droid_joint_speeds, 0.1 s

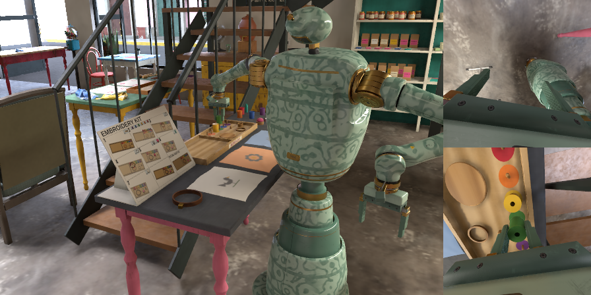R joints 92 138 -122 59 132 -73 -87, -166 -732 915, 0 0 -100, 37 -93 0, 32. L joints -42 76 20 132 89 -90 64, 259 402 891, 0 0 -100, 0 -100 0, 110. Torso joints 370. Base. Camera 1300 796 1520, -65 -67 -35, -71 70 -2

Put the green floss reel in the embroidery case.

[0.04, 0.00, -0.04, 0.01, -0.04, 0.04, 0.01, 0.74, 0.00, 0.00, 0.00, 0.00, 0.00, 0.00, 0.00, 0.00, 0.000, 0.000, 0.000, 0.00]
